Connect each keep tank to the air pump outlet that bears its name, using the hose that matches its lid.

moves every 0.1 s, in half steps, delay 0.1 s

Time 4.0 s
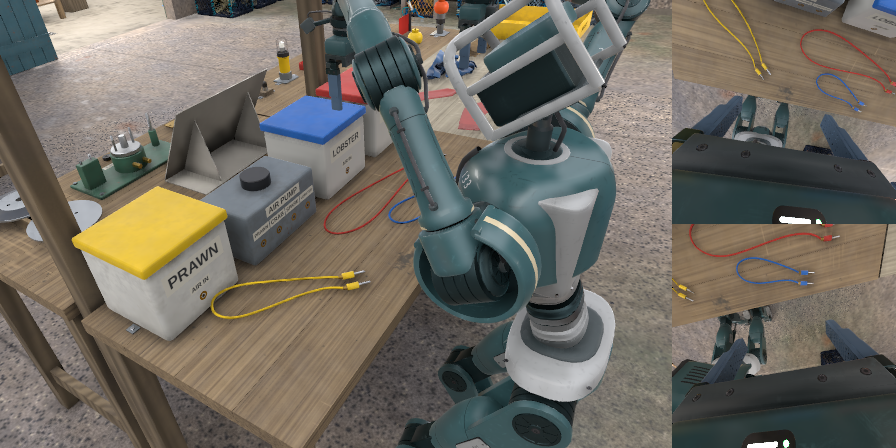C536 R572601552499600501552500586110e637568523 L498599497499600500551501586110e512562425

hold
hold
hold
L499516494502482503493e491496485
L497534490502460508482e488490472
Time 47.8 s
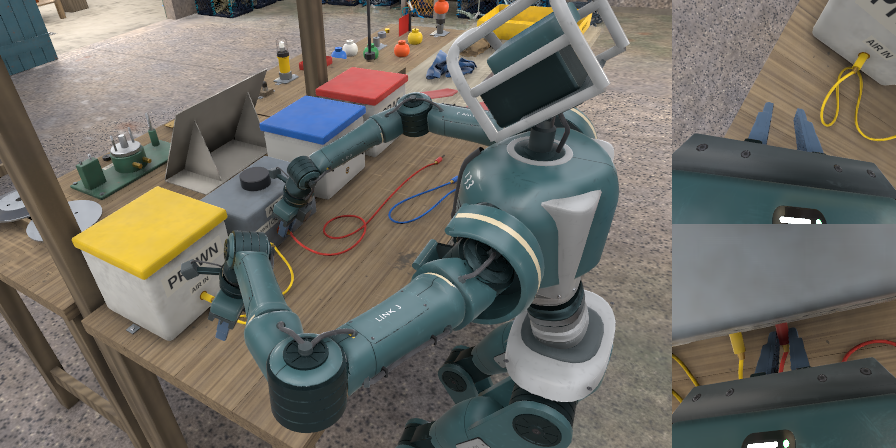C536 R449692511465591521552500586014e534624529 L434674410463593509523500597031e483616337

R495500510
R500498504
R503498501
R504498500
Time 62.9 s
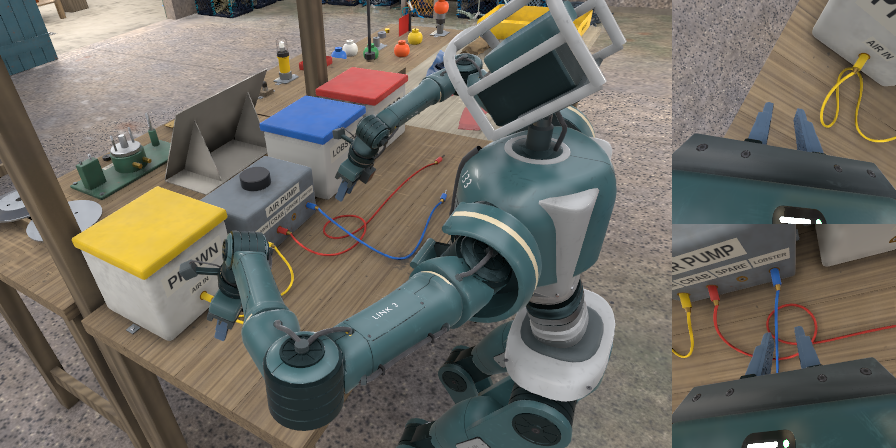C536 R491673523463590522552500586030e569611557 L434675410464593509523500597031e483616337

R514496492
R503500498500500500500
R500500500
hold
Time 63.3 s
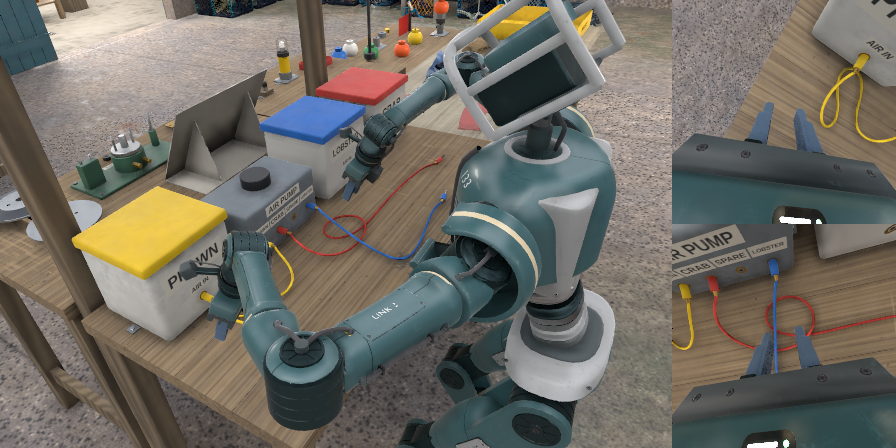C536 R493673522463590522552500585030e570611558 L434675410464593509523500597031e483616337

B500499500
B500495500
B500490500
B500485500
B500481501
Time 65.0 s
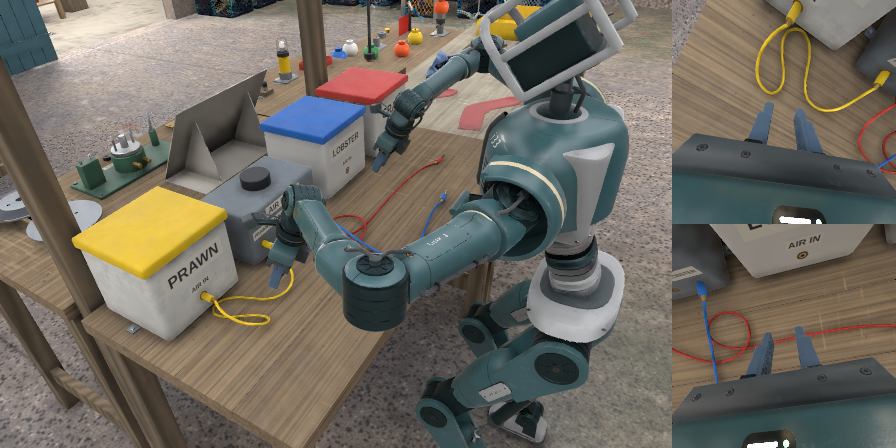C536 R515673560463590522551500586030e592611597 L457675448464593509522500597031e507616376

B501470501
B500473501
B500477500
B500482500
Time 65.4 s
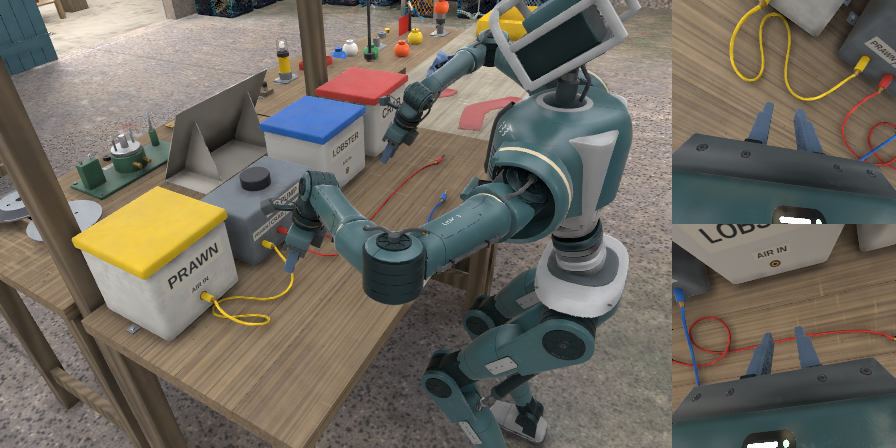C536 R521673571463590522551500586030e598611607 L463675458464593508522500598031e513616386

B500486500
B500491501
hold
hold
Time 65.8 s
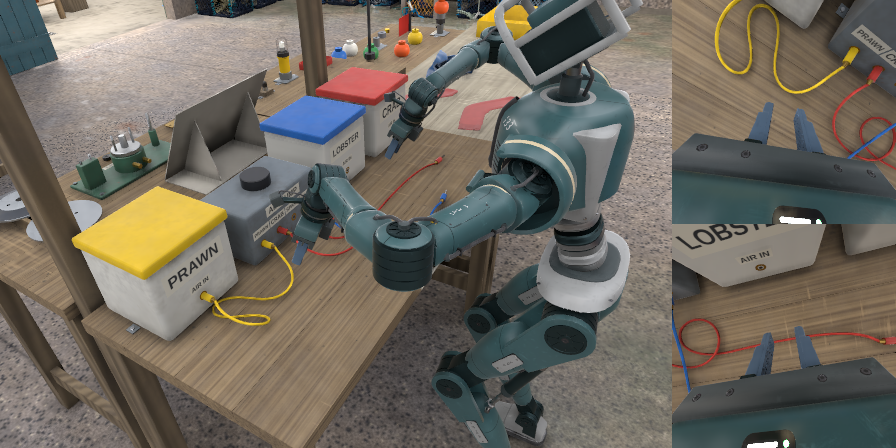C536 R523673575462590522551500586030e600611611 L465675462464593508522500598031e516616389

hold
hold
hold
R515508494500516500500
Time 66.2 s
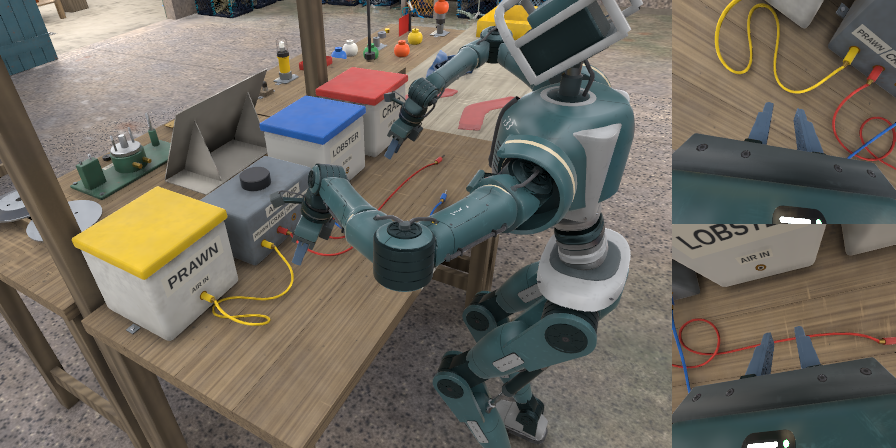C536 R523673575463590522551500586030e600611611 L465675462464593509522500598031e515616389

R531516486500536500500
R547522477500552500500
R555524475499562498500
R558526473499570498500
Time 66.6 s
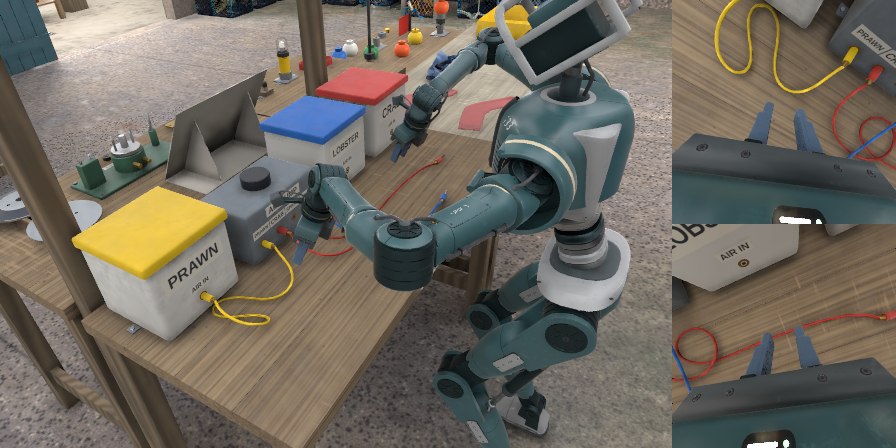C536 R530676571470590531573501569030e594612609 L465675462464593509522500598031e515616389

R560526472500572500500
R558524473502572499500
R558522473500574500500e465514479
R554520473500572500500
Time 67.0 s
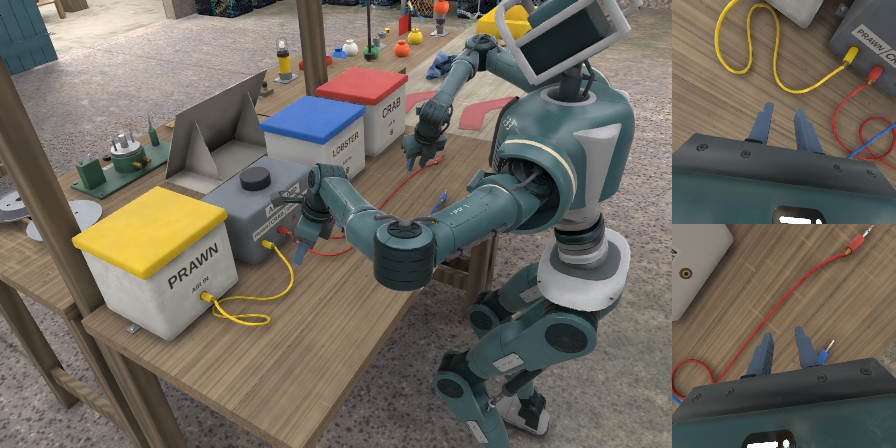C536 R543682565490590541597500523030e586616604 L465675462464593508522500598031e515616389

R554522473500570500500e473508481
R554536473500564500500e476504484
R552552474500552500500e481518488
R542554480500534500500
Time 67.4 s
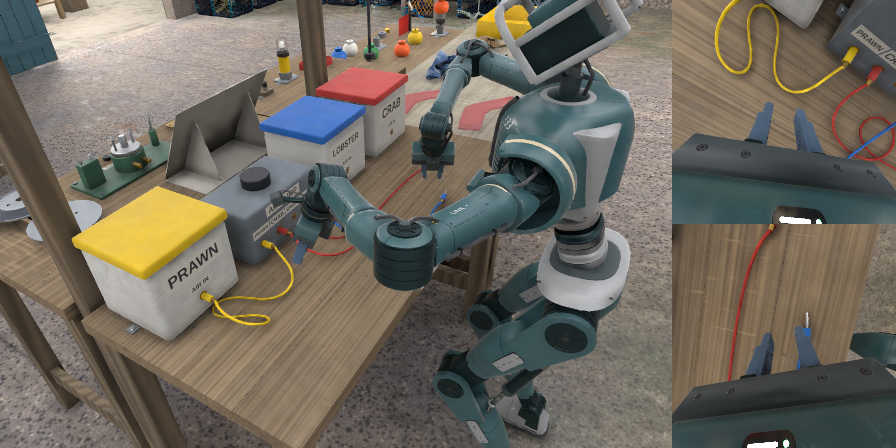C536 R554688560510591541597500475030e581618601 L465675462464593509522500598031e515616389

R525540488500518500500
R512524493
hold
hold
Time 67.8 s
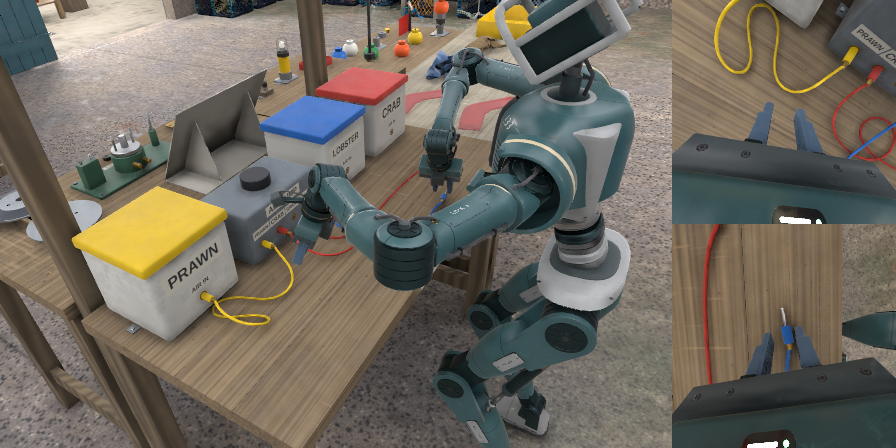C536 R559696557516590540593500463030e580622600 L465675462464593509522500598031e515616389

hold
hold
R501508497
R502518496
R502526496
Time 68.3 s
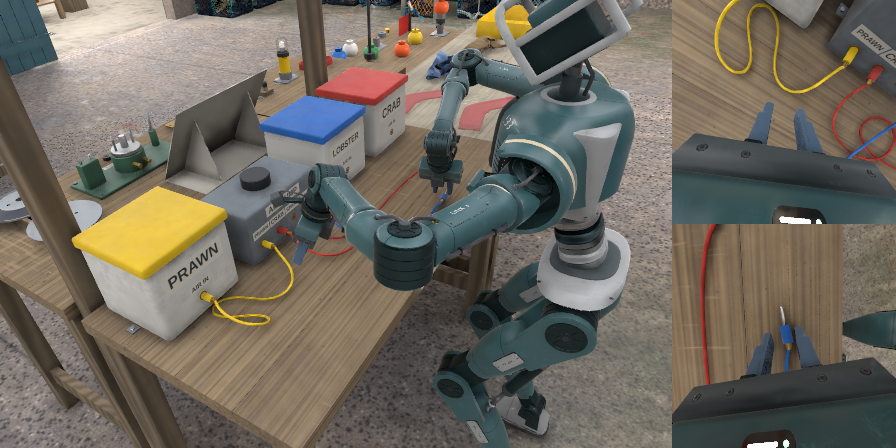C536 R559697557515591540593500463030e579623600 L465675462464593509522500598031e515616389

R501526497
R501524497
R499518498498500501500
R500510500
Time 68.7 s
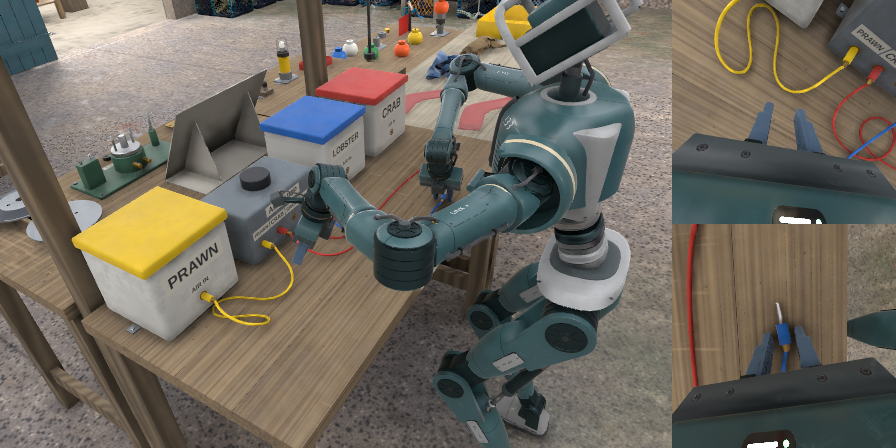C536 R559702556515591539593500463030e579626599 L465675462464593509522500598031e515616389

hold
hold
R500500500500500500470
hold
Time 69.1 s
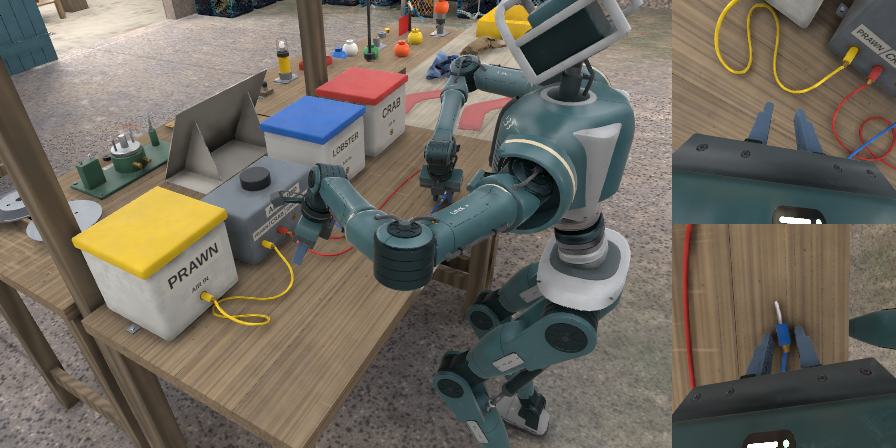C536 R559703556515591539593500463028e579627599 L465675462464593509522500598031e515616389

hold
hold
hold
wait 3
R494472501500498500500
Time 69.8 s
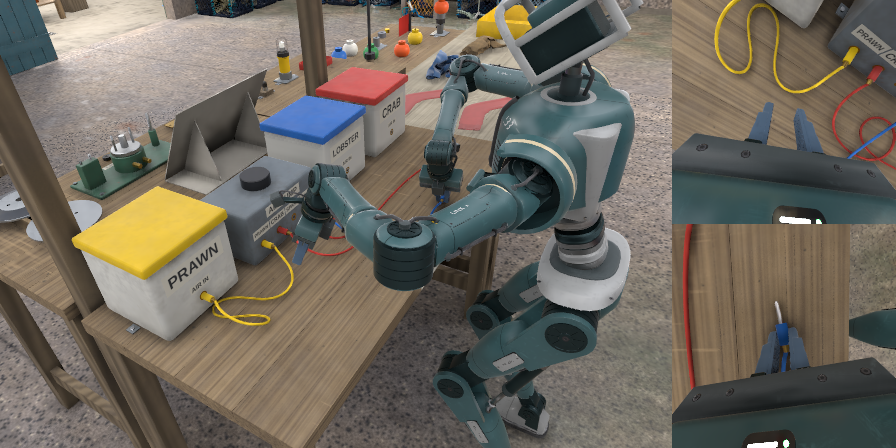C536 R559703557515591539593500463014e579627599 L465675462464593509522500598031e515616389

R486442504500492500500
R476416507500476500500
R467404510499460498500
R451410515501444497500
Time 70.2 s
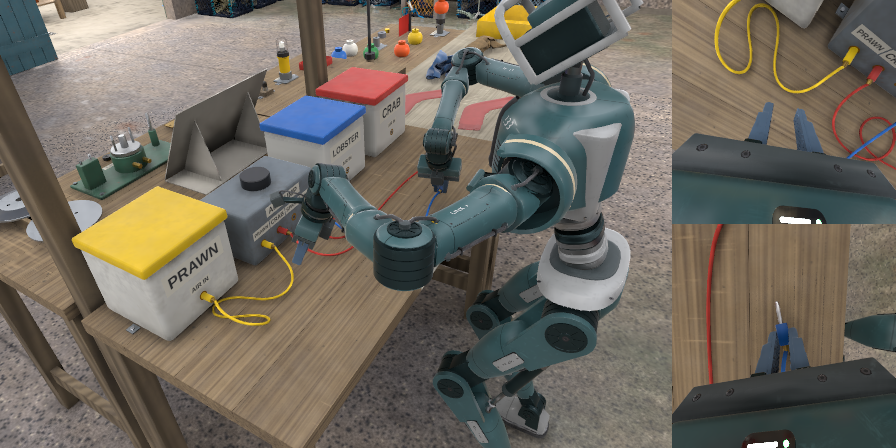C536 R556690558510591540597500475014e581617600 L465675462464593509522500598031e515616389

R434426518500434500500
R420460522500428500500
R410488525500428500500
R402512527500428500500e508502505
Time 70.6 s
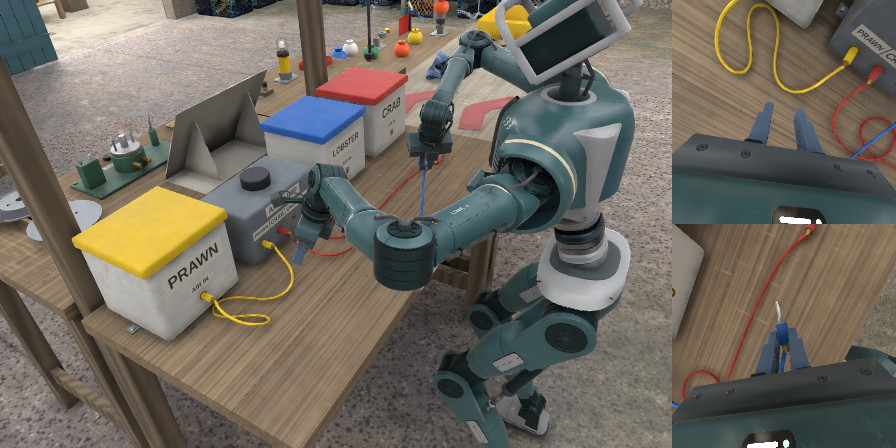C536 R541677561491591541597500522014e584610602 L465675462464593509522500598031e515616389

R398526528500426500500e506510506
R396534529501428502500e504518507
R397540530498432501500
R408544533498444501500
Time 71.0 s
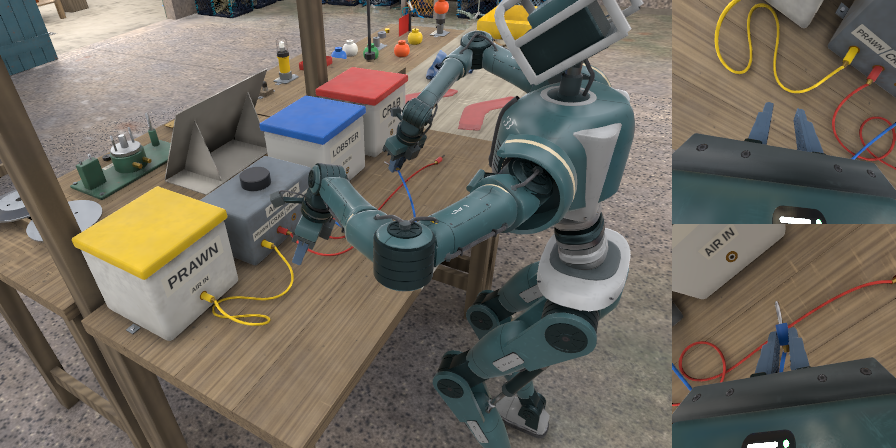C536 R519682568472591531573499568014e585613603 L465675462464593509522500598031e515616389

R422548532500458500500
R442542527501474502500
R462532518499488503500
R483520510498496501500
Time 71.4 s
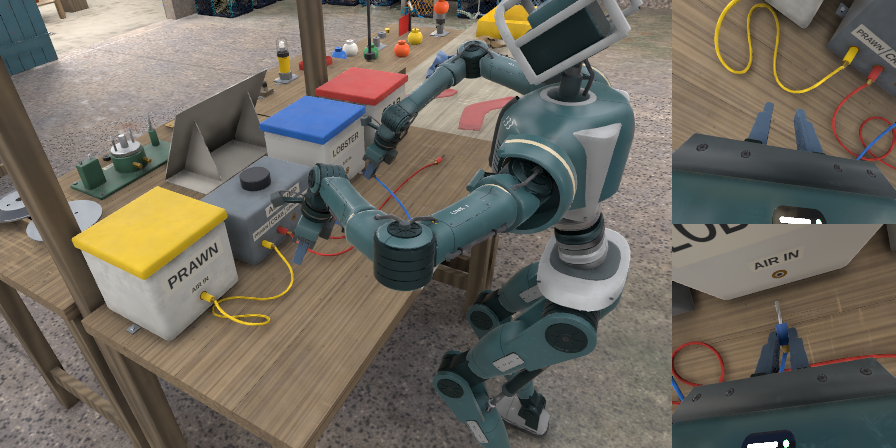C536 R504690574464591523553499585014e583619602 L465675462464593509522500598031e515616389

R495508503500498500500
hold
hold
hold
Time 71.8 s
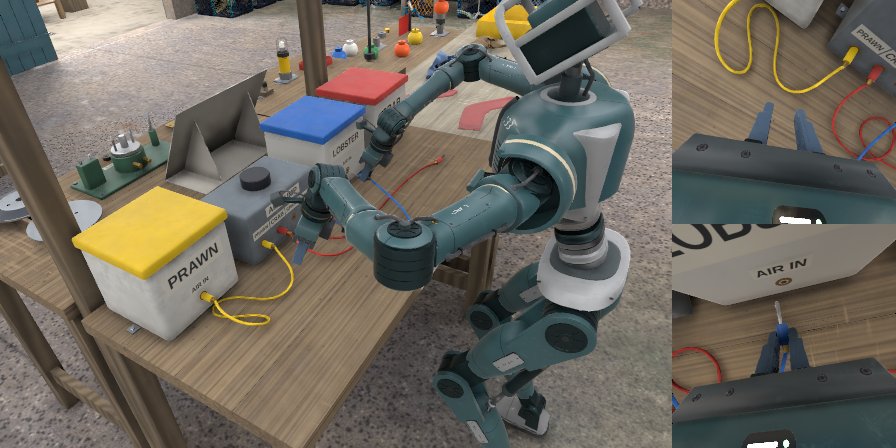C536 R503692575464590522552500586014e582620602 L465675462464593509522500598031e515616389

R499500510
R498500520
R495500524500502500500
R493500520
R489500516
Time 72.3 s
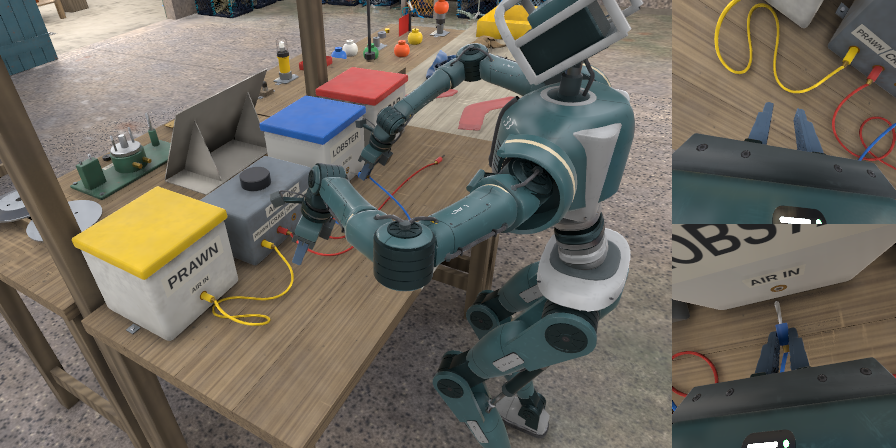C536 R502692578464590523552500585014e583620603 L465675462464593509522500598031e515616389

R487500513
R484500509
R484500509
R490500506
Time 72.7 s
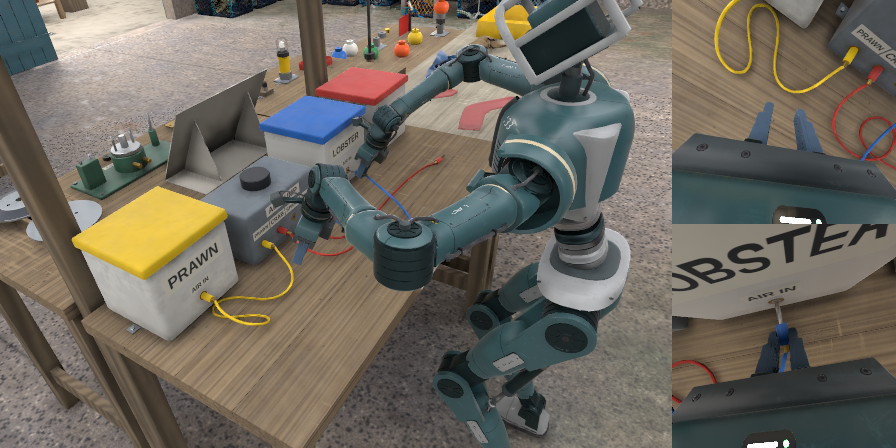C536 R499692581464590523552500585014e582621602 L465675462464593509522500598031e515616389

hold
hold
R490500506
R479500512
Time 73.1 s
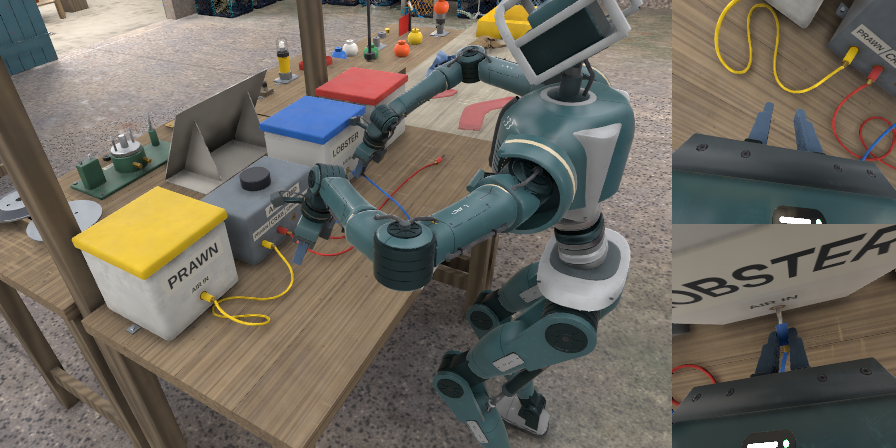C536 R498692582464590523552500585014e582621602 L465675462464593509522500598031e515616389

R473498518
R467498522
R468498524
R466498525
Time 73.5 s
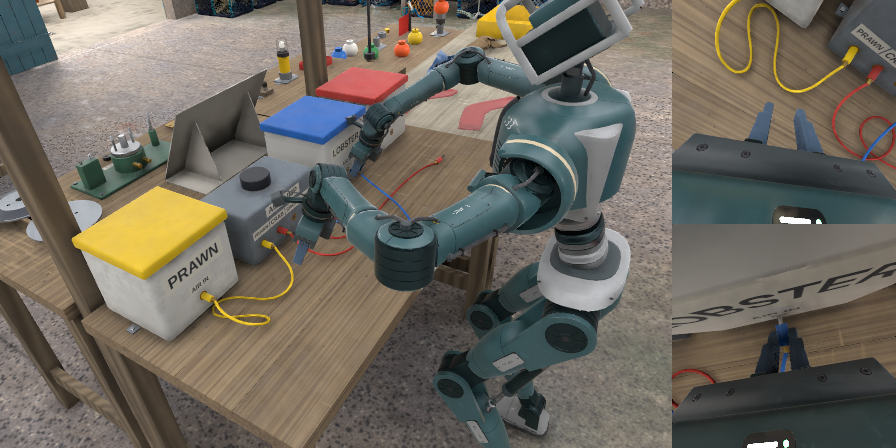C536 R496692583467592521553499585014e580622600 L466675462463593509522500598031e515616389

R464498526
R466496525
hold
R473496521
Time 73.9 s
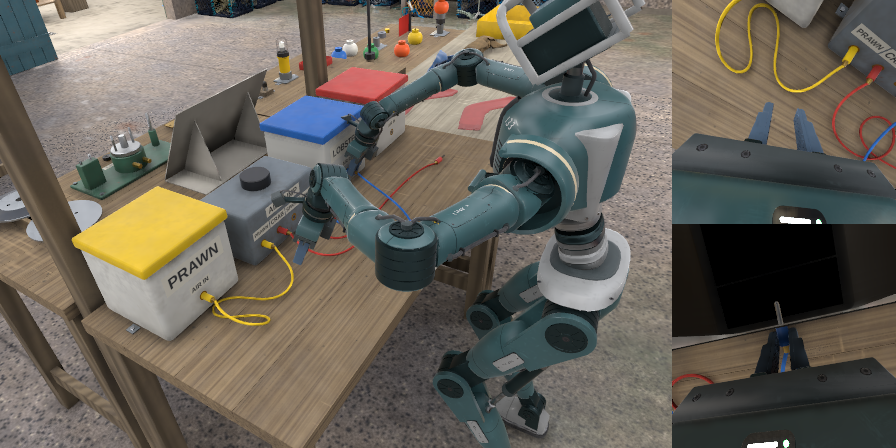C536 R494692585468592521552499585014e579622599 L466675462463593509522500598031e515616389

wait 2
R482498513
R491498505
R498498501
R501498497
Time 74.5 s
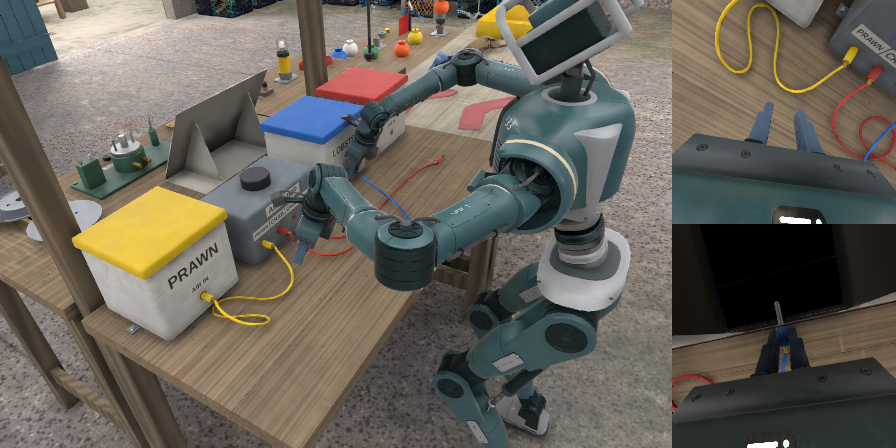C536 R494692585466592522552499585014e579622600 L465675462464593509522500598031e515616389

R501498497
hold
hold
R500500500500500500500
hold
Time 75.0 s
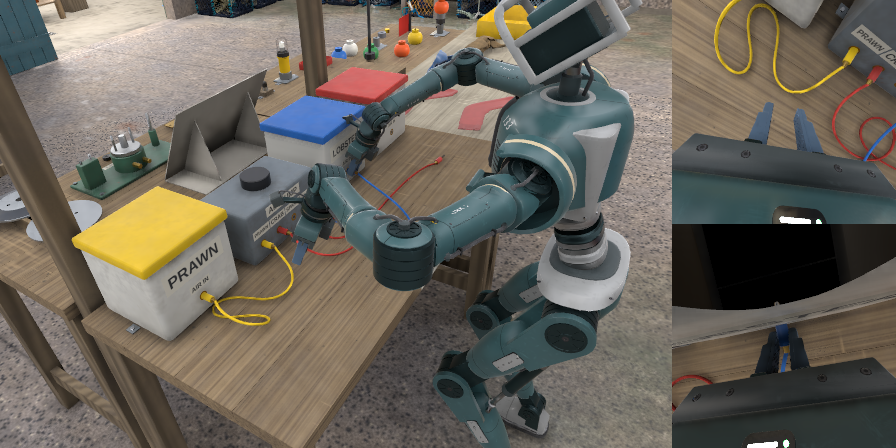C536 R494692585465591522553499585014e580622600 L465675462464593509522500598031e515616389

hold
R502500499
R502500499500500500516
hold
hold
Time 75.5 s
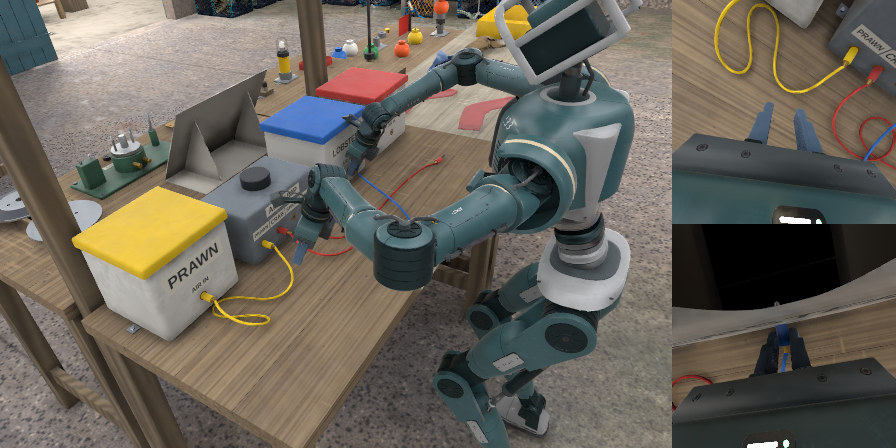C536 R494692584465591522553500585025e580622600 L465675462464593509522500598031e515616389

hold
R505490497501500502500
R521466488500500504500
R542448489499510503500
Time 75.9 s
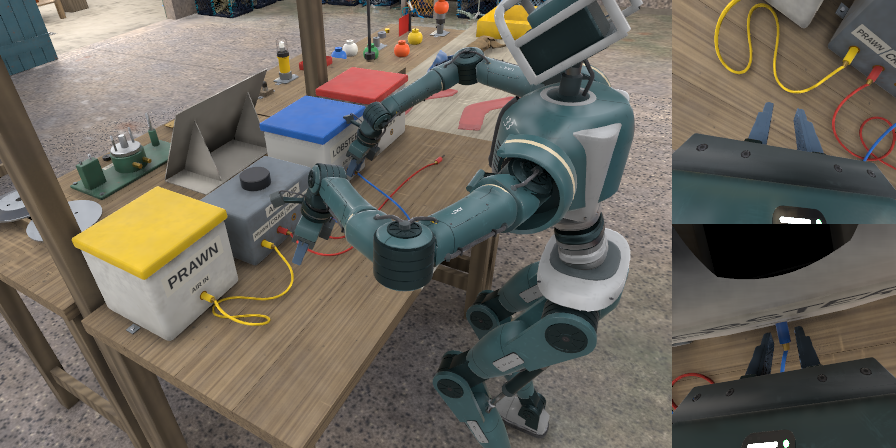C536 R496689583464591522553500585030e581620601 L465675462464593509522500598031e515616389

R574452508501534502500
R596468529502556499500
R605486545500570500500
R605496552500576500500
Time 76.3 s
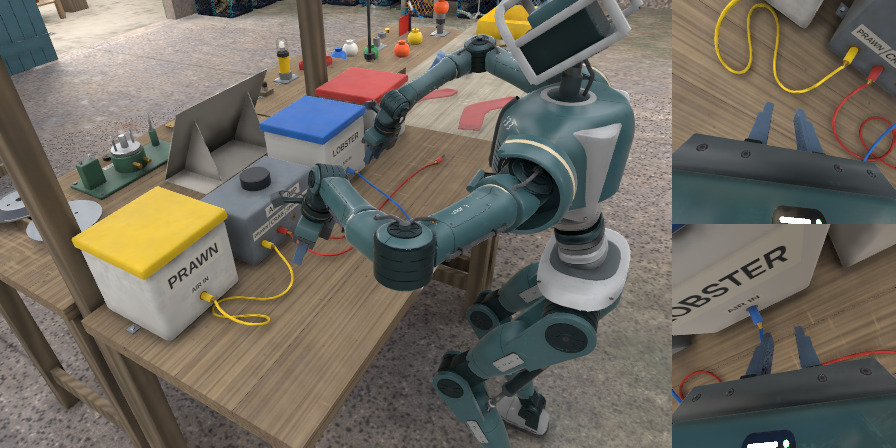C536 R514682588473590534578501562030e591614607 L465675462464593509522500598031e515616389

R609502554502580499500
R606504554502578499500
R606506554502580499500
R605508552502580499500e552502521
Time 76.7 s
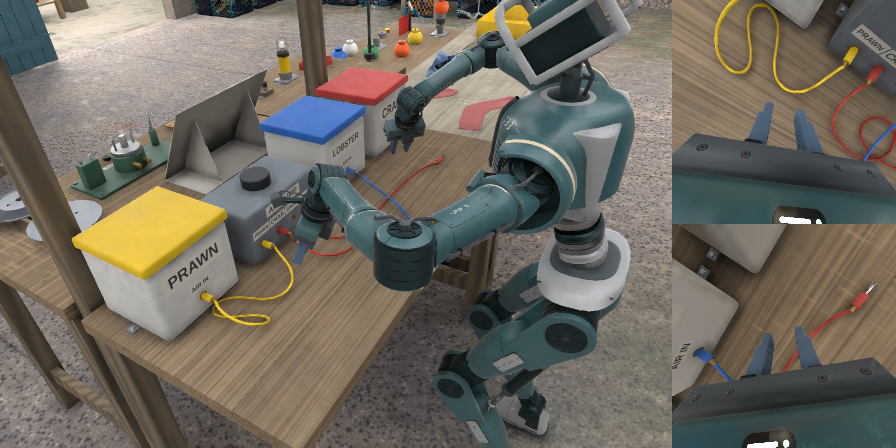C536 R536682599495590543600501509030e601615612 L465675462464593509522500598031e515616389

R604512550502578499500e552502518
R599520546500574500500
R592540541499566498500
R574554535499550498500
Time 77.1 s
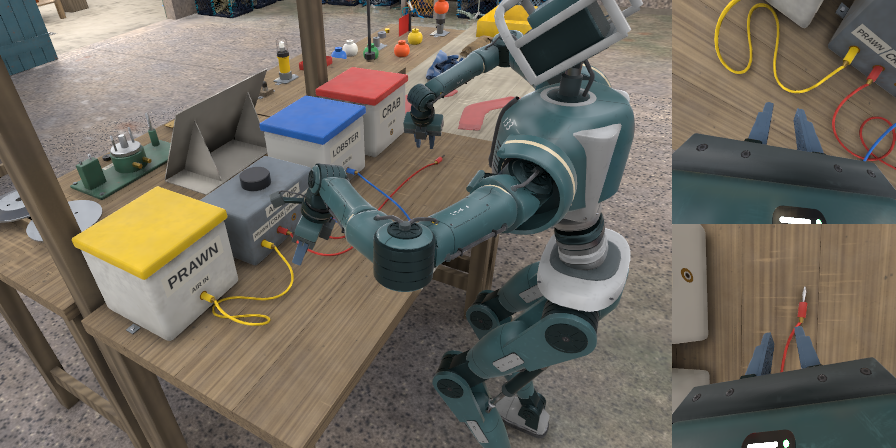C536 R557687609518590540590501457030e613617616 L465675462464593509522500598031e515616389

R549554524502530499500
R528540512502516499500
R509518504500506500500
hold
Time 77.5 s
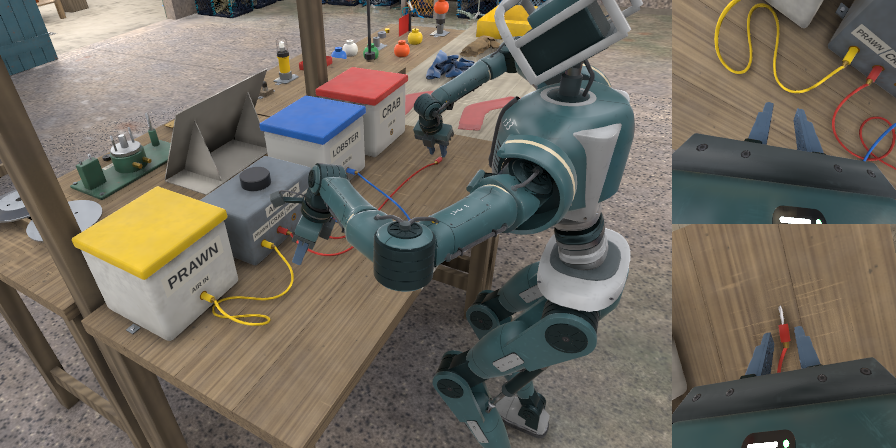C536 R564696612524590536583500444030e617621617 L465675462464593509522500598031e515616389

R498500501
hold
R500500500
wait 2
R498508501498504501500
R498518501498508501500
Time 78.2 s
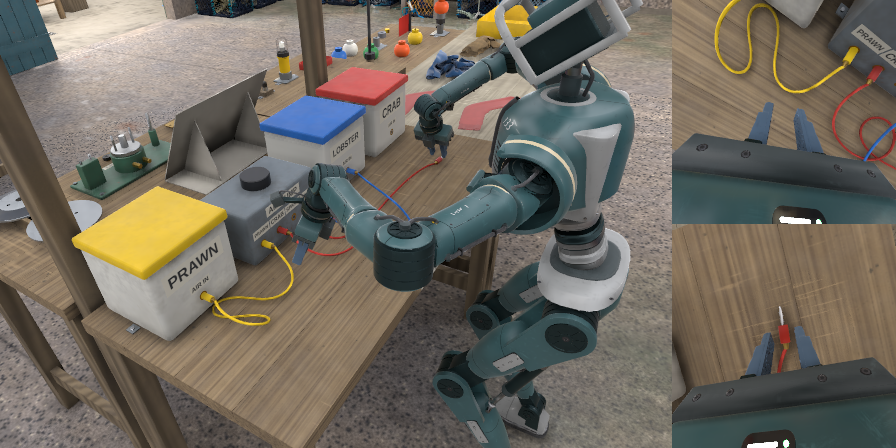C536 R564696613524590536582500443030e617622617 L465675462464593509522500598031e515616389

R498526501498510501500
R498528501498508501500
R498524501
R500520500
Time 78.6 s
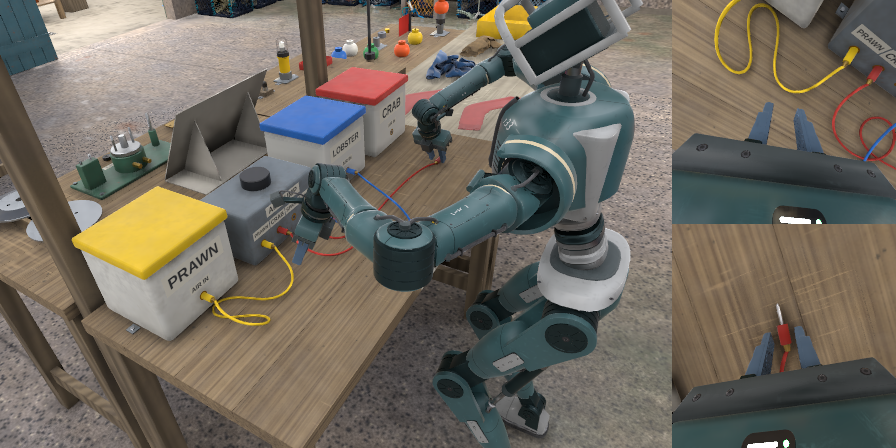C536 R564701613526591533579500439030e615624617 L465675462464593509522500598031e515616389

hold
hold
R500502500500500500470
hold
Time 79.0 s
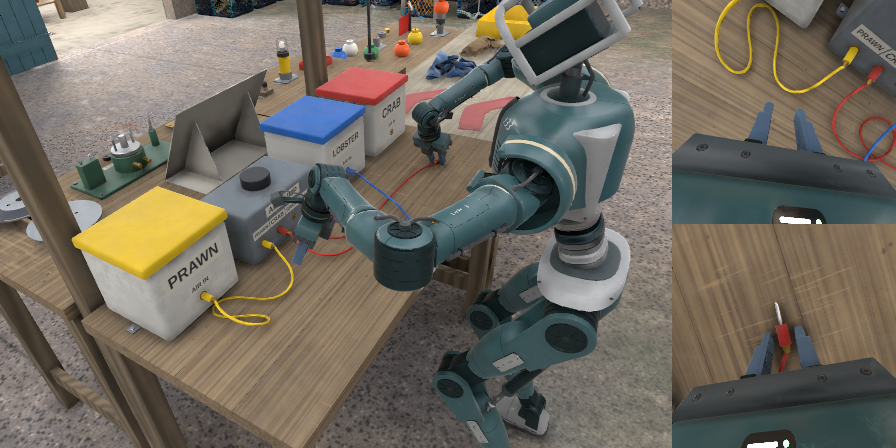C536 R564703613525591534579501439029e615625617 L465675462464593509522500598031e515616389

hold
hold
hold
hold
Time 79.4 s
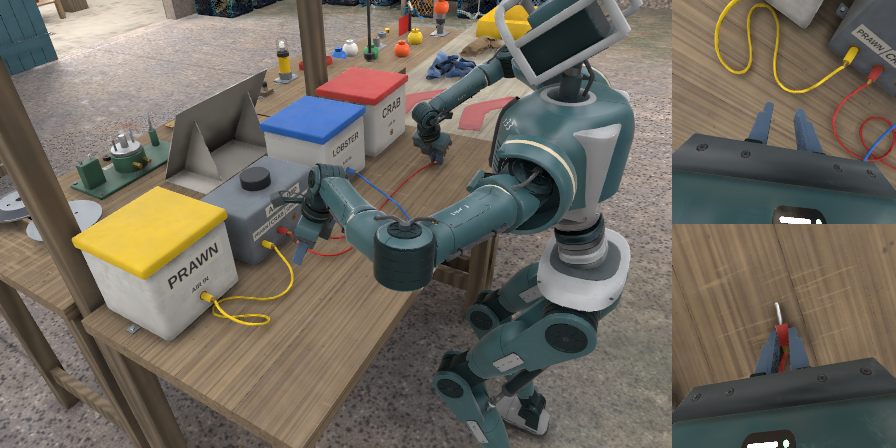C536 R564703613525591534579501439014e615625617 L465675462464593509522500598031e515616389

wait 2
R499470503499496498500
R497438506499490498500
R491408512500468500500
R487398517500446500500
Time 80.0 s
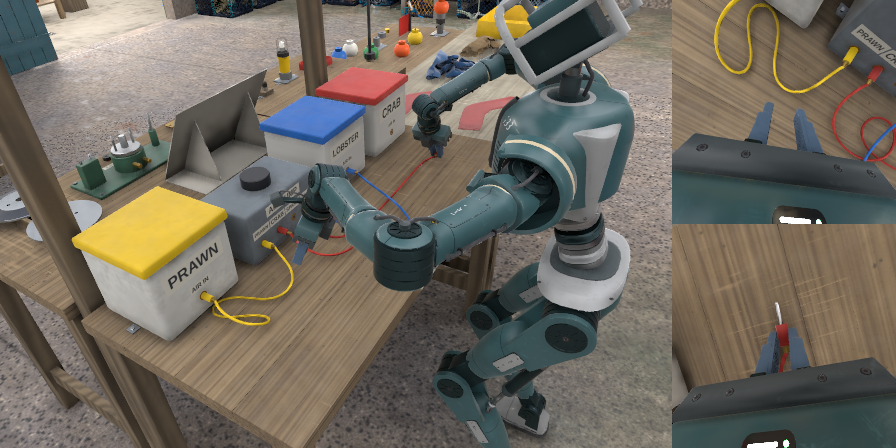C536 R563692614522591536585500448014e619620617 L465675462464593509522500598031e515616389

R484410524499430498500e548464502
R481438527499426498500e549474501
R479468531500424500500e551488500
R475490533500422500500
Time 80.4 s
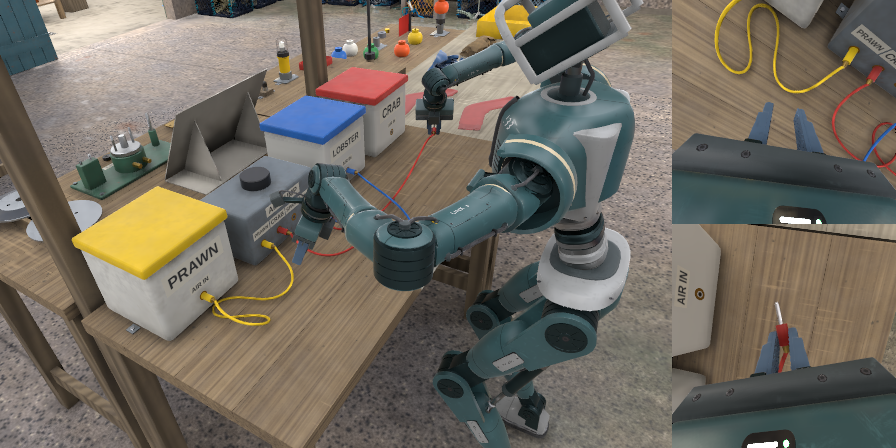C536 R559677620501591542600500498014e629615618 L465675462464593509522500598031e515616389

R475508536500422500500
R473520537500422500500
R471528538499422498500
R466534541499424498500
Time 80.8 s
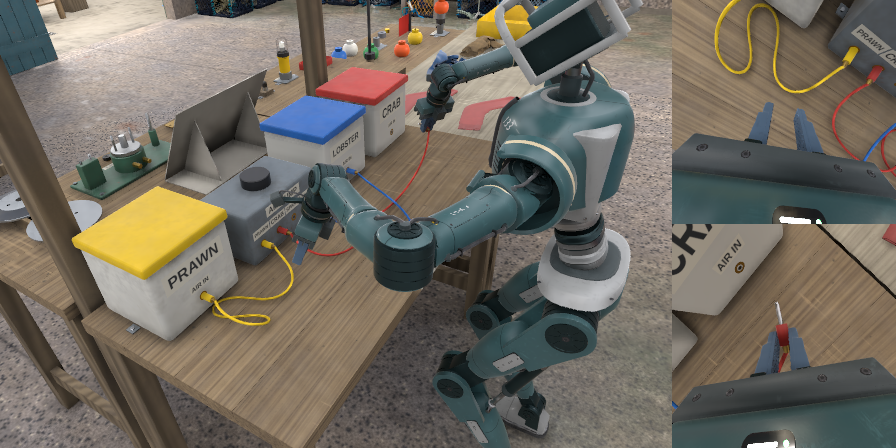C536 R553680627479591536585499552014e638618618 L465675462464593509522500598031e515616389

R456544544500428500500
R450548546501438502500
R454544536500458500500e467502503
R465534523500478500500
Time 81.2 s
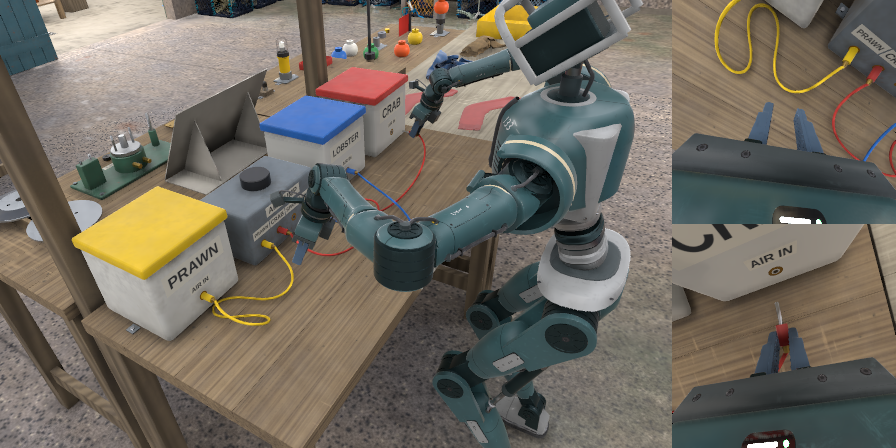C536 R544690636465591524556499583014e635621618 L465675462464593509522500598031e515616389

R480516509500490500500
R493508504
hold
hold
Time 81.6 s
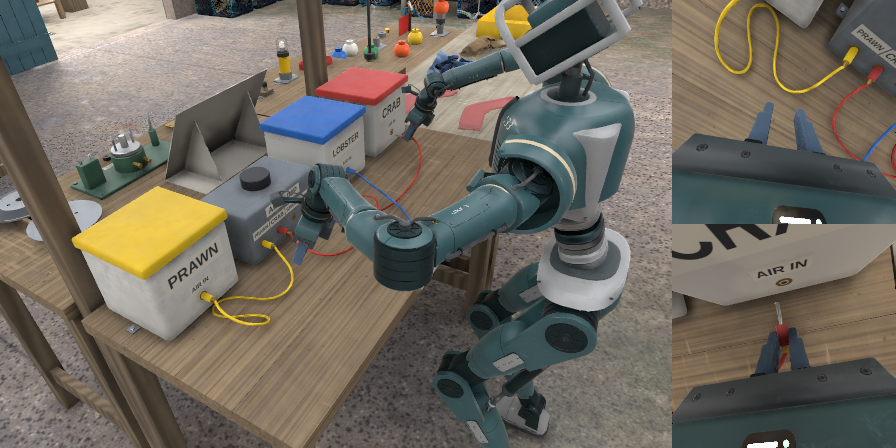C536 R541692638464591522552499585014e632621618 L465675462464593509522500598031e515616389

hold
R500498507
R500498516501500502500
R499500522
R496500521
